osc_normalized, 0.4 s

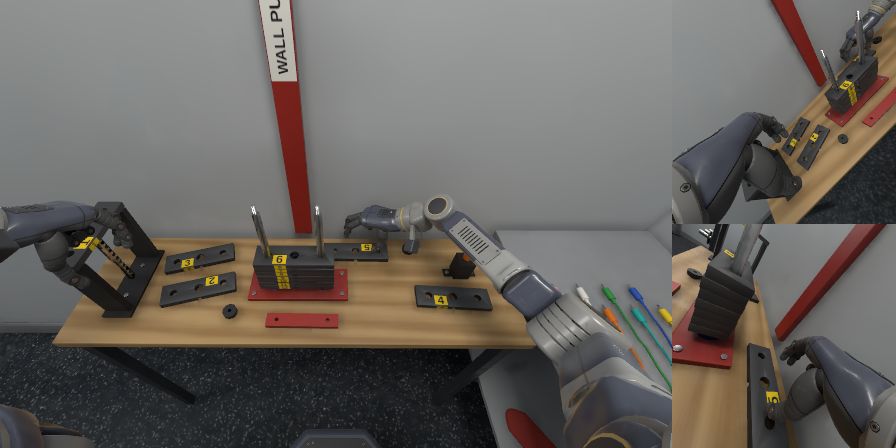R 606 -69 813, 9 31 -95, 42 85 32, 69, tips 15 5 124, 24 88 126, 6 88 126, -10 41 66, -21 39 59. L 372 366 1052, 0 -1 -100, -97 26 0, 63, tips 15 -7 124, 24 -85 126, 6 -85 126, -10 -41 66, -21 -39 59. Base. Head 0 48. Camera 112 1 1421, 67 0 -74, 0 -100 0

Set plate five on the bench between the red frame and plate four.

[-0.014, 0.016, -0.004, -0.044, 0.197, -0.647, -0.42, 0.000, 0.000, 0.000, 0.000, 0.000, 0.000, 0.000, 0.000, 0.000, 0.000, 0.000, 0.000, 0.000, 0.000, 0.000, 0.000, 0.000, 0.000, 0.000, 0.000, 0.000, -0.31, 0.000, 0.000, 0.000, 0.000, 0.000, 0.000, 0.000, 0.000, 0.000, 0.000, 0.000, 0.000, 0.000, 0.000, 0.000, 0.000, 0.000, 0.000, 0.000, 0.000]
